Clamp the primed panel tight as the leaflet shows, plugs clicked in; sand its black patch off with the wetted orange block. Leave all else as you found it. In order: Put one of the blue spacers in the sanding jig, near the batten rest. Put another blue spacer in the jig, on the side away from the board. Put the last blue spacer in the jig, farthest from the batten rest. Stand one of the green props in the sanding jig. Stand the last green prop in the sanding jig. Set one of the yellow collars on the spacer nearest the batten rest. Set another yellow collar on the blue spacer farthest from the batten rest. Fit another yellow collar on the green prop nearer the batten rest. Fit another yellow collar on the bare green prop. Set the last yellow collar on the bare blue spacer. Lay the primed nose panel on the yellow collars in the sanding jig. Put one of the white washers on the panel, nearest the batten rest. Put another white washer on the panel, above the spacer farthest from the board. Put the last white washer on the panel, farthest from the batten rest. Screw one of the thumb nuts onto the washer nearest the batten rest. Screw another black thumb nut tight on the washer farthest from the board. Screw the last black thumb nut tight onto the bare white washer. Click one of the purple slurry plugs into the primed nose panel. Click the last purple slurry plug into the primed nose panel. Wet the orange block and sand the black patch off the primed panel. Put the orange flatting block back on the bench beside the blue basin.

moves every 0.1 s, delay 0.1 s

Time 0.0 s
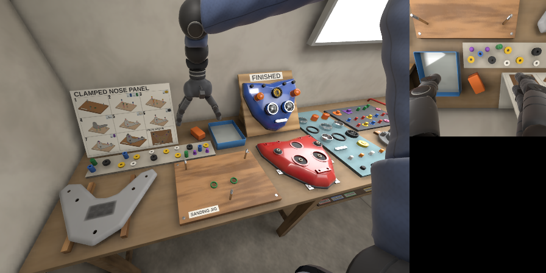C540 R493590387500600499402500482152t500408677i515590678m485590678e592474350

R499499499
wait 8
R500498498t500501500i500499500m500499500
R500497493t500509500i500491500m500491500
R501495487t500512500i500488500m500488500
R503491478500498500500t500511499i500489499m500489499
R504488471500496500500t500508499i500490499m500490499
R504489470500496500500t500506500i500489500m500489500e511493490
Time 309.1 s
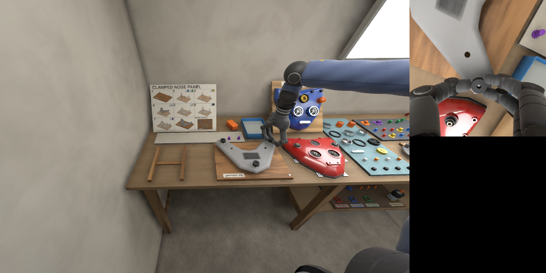C540 R590634399500600499462500592021t500477658i515520661m485520661e665527325

R499494499t500495500i500505499m500506499e500496499
R498492500t500497501i500506500m500505499e497490500
R490490504i500504500e491485506
R480490510500498500500i500501500m500501500e483484515
R468492518500493500500e474484525
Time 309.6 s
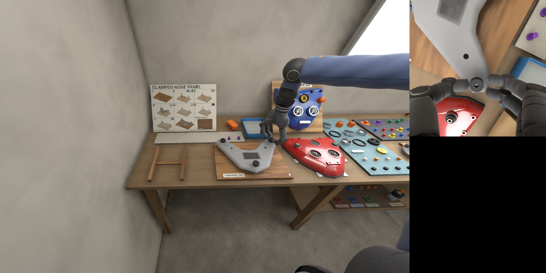C540 R587631401500600499461500592033t500471659i515527660m485527660e663523326

R459495525500488500500
R454497529501483500500t500509496
R454498527501481500500t500503499
R457499523501483500500t500501500
R462501520501486500500e464494527
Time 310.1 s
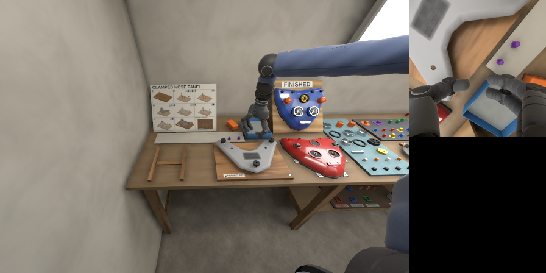C540 R565630414500600499438501579031t500473658i515526660m485527660e645515342

R469504517500490500500t500499500
R476506513501493500500
R486508507501496501500
R494507502
R498503500
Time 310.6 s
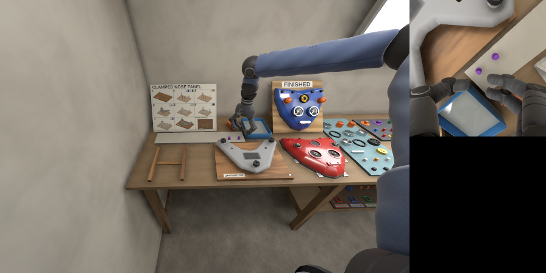C540 R553633421500600499428501569032t500472658i515526660m485527660e631514353

hold
hold
hold
hold
R499503499t500504500i500496500m500496500
R499509499t500505500i500495500m500495500
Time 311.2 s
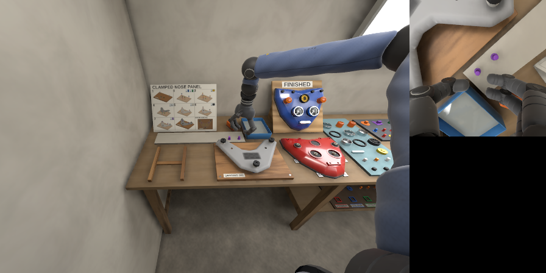C540 R553634422500600500428500569031t500472658i515526660m485526660e631515353

R499516499
R499520499t500500499i500499500m500499500
R499519498t500506497i500494498m500494498e496510506
R499515498t500499500i500499500m500499500
R499510498t500505498i500494498m500494498
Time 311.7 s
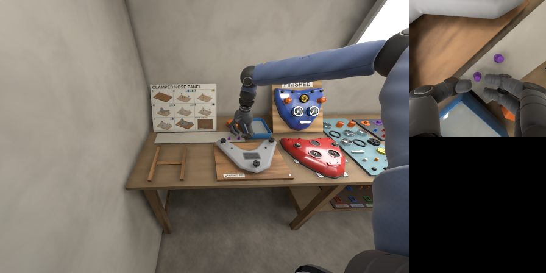C540 R552644421500600499428501569018t500479657i515520659m485520659e630519355

R500505499t500498502i500501501m500501501
R500501499t500499502i500502501
hold
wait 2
Rt500506500i500495500m500496500
hold
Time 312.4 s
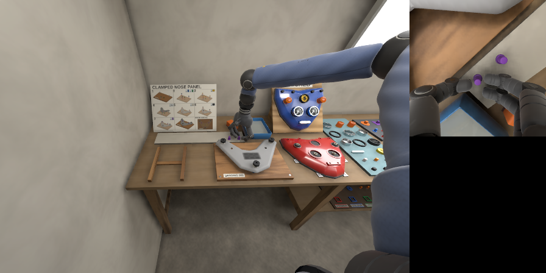C540 R552647421500600500428500569020t500478659i515520660m485520660e630521356

Rm500495500
Rt500503500i500495500m500495500
Rt500503500m500495500
Rt500503500i500495500m500495500
Rt500498499i500501500m500495500
